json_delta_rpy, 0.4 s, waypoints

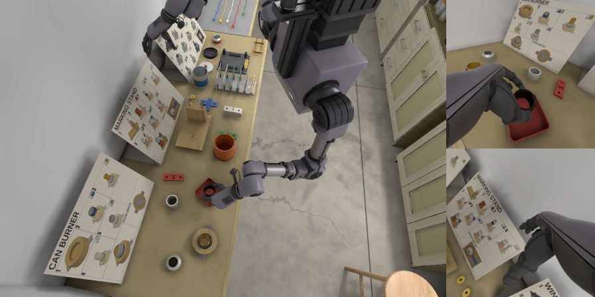R 509 -360 347, 0 0 -100, 100 0 0, 96, tips 15 -12 123, 26 105 124, 5 106 125, -16 106 122, -40 102 103. L 468 234 79, 28 -61 -74, -86 -50 8, 31, tips 15 -14 125, 23 -74 126, 5 -45 63, -12 -43 56, -28 -40 51. Base. Camera 538 579 1108, -16 -45 -88, -95 31 2

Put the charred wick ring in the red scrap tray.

{"right": {"position": {"x": -0.2, "y": 0.1, "z": -0.1}, "rotation": {"roll": 0.1, "pitch": 0.0, "yaw": 0.0}}, "left": {"position": {"x": -5.3, "y": -12.8, "z": -7.1}, "rotation": {"roll": 0.0, "pitch": 0.4, "yaw": -2.0}, "grip": 0.16, "thumb": {"thumb_x": 2.4, "thumb_y": -15.1, "thumb_z": -2.0}, "index": {"index_x": -1.0, "index_y": 15.5, "index_z": -3.1}, "middle": {"middle_x": 0.0, "middle_y": 0.0, "middle_z": -0.1}, "ring": {"ring_x": 0.1, "ring_y": 0.0, "ring_z": -0.1}, "little": {"little_x": 0.2, "little_y": -0.1, "little_z": -0.1}}, "base": {"forward": 0.0, "left": -0.1, "turn_left": 0.0}}
